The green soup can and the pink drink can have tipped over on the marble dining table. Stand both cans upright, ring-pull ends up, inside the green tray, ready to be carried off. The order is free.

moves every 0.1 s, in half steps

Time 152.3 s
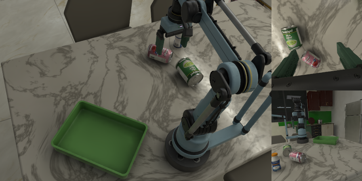C552 R537652422500600500409500459094

hold
R510506501504500501500
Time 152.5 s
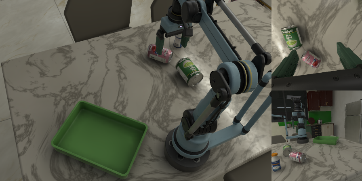C552 R537652422500600500409500459094

R525518503508500503500
R543534504515500508500
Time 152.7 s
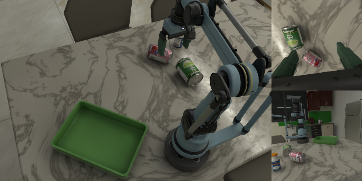C552 R540654422498600504409500459094

R560548508524500511500
R574558508530500512500
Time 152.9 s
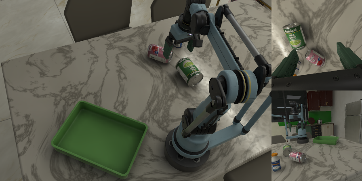C552 R546659423494599512409500459094

R580566507532500514500
R580570507532500514500
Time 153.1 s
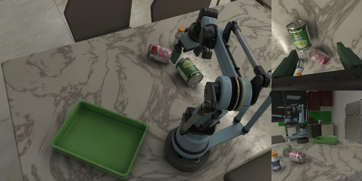C552 R554666424489597523409499459094

R577572506532500514500
R569568505530500512500
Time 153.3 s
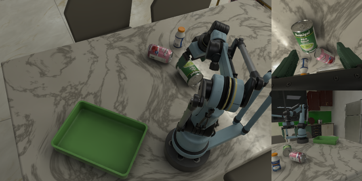C552 R561673424484593533409499459094

R559558502528500510500
R545544502521500507500
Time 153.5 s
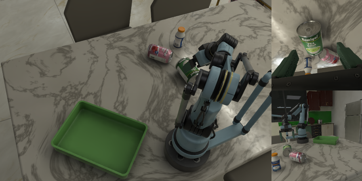C552 R567678425481589541409499459094

R532532500513500504500
R520520499506500501500
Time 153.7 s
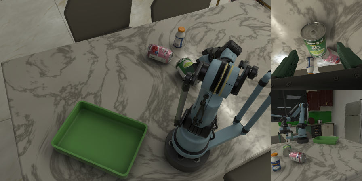C552 R569681425479587545409500458094

hold
hold
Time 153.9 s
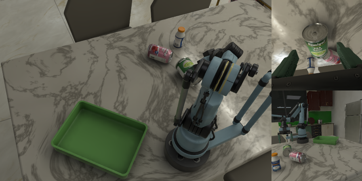C552 R570682425479587545409500459094

hold
R495516511
R489532522
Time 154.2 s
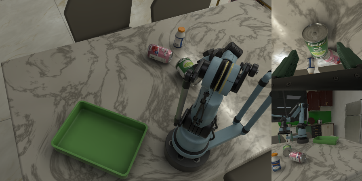C552 R570683425480587545409500459094

R483552535500502500500
R479562541
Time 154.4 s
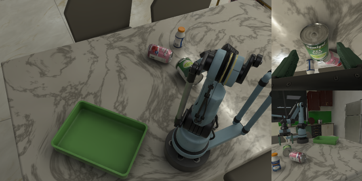C552 R568687428480587545409500459094

R482562543
R483556539
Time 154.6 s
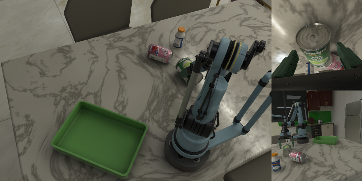C552 R566694433480587546409500459094

R486546530
R489536524
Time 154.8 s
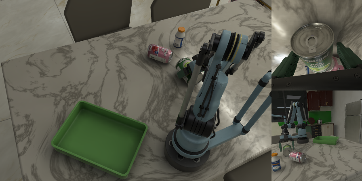C552 R565698436480587546409500459094

R494524517
R497516510
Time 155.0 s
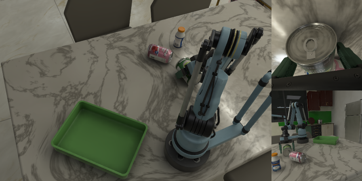C552 R564701438480587546409500459094

hold
hold
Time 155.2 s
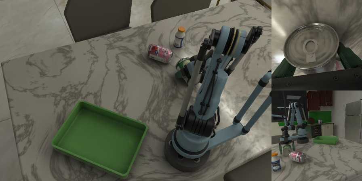C552 R564702438480587545409500459094

hold
R500500500500500500460
R500500500500500500460
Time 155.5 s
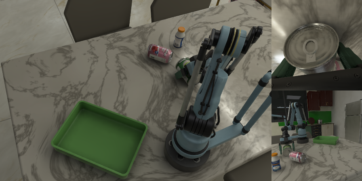C552 R564702438480587545409500459094

R498500500500500500460
hold
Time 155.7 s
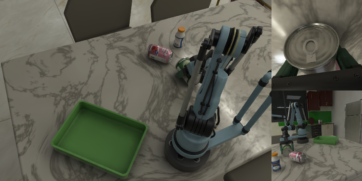C552 R564702438480587545409500459079

R500500500500500500460
R500500500500500502490
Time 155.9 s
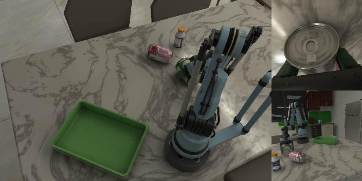C552 R564702438480587545409500459078

R500488500500500500490
R500470500498502500490
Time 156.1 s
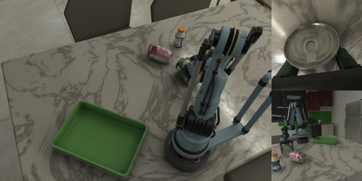C552 R564701438480587545409500459078

R500446500492502499500
R501424496484504498500
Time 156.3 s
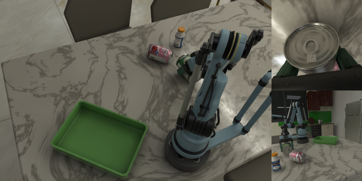C552 R564695438480588542408499460078

R501420494479506497500
R501432494481506497500
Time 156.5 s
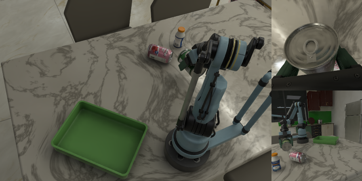C552 R564688437483592536407497463078

R500456498488504498500
R500478500
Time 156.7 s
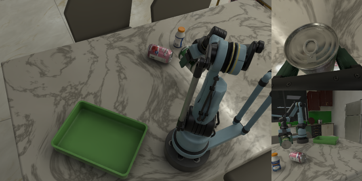C552 R564684437484593532407497464078

hold
hold
hold
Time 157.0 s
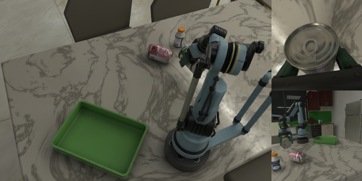C552 R564684437484593533407496464078

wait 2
R502500500
hold
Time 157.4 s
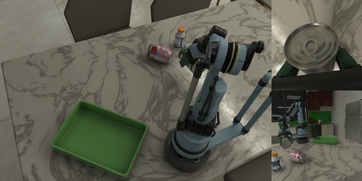C552 R564684437484593533407497464078

hold
hold
R484496490496502501500
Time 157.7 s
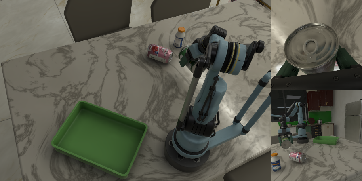C552 R564684437484593533407496464078

R467494478490502499500
R444492463481504497500
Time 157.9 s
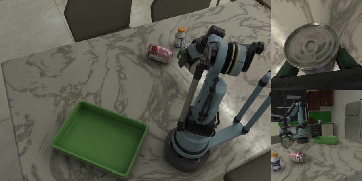C552 R561684435484594530407496465078

R431488453477506495500
R415486441471508496500
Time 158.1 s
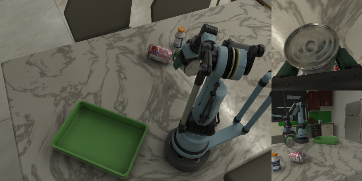C552 R555683431487596523406495467078

R408486434467508496500
R404486430465508497500
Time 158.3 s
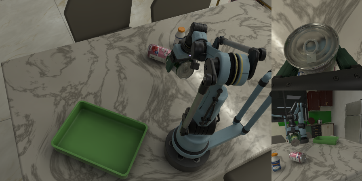C552 R546682425489599513405493470078

R405484428465508497500
R407484426465508497500
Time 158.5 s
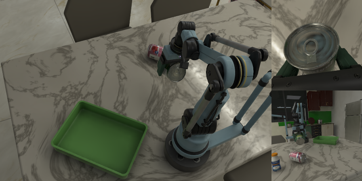C552 R537681418491600502404492474078

R407484424465510497500
R407486422465510497500
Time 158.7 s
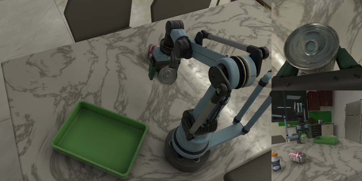C552 R528679410493599491403491478078

R408486422465508497500
R410486419465508497500
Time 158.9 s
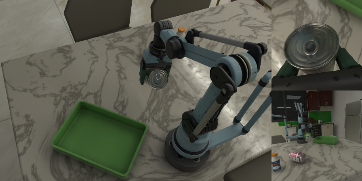C552 R519678403494598480402490482078

R412486417465508497500
R414486415465510497500
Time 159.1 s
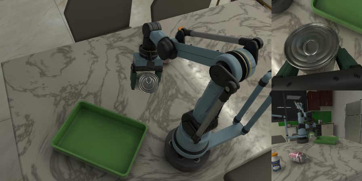C552 R511677395495595470401490486078

R413486411463510497500
R417488410463510497500
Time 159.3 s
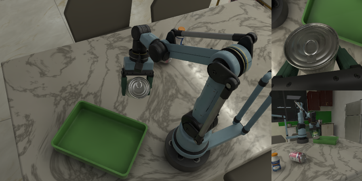C552 R503676386496591459401491490078

R419490408463508497500
R422492406465508497500
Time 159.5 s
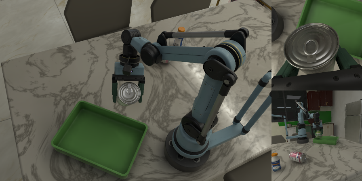C552 R495675377496586449401492494078

R424492403465510497500
R428496403463510497500
